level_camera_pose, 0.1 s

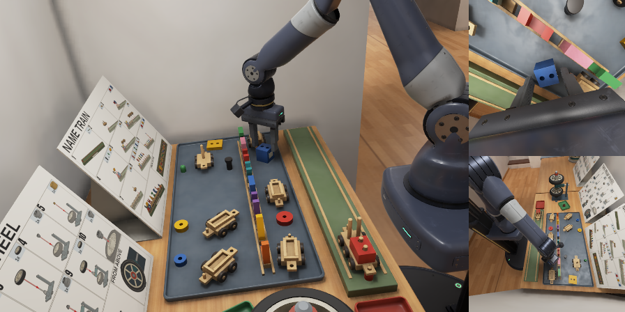R 29 547 942, -1 100 1, -82 -1 57, 52. Base. Camera 601, -5 52 85, 99 10 0
R507637486499600501418499557052 B500500500

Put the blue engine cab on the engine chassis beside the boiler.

R507640485
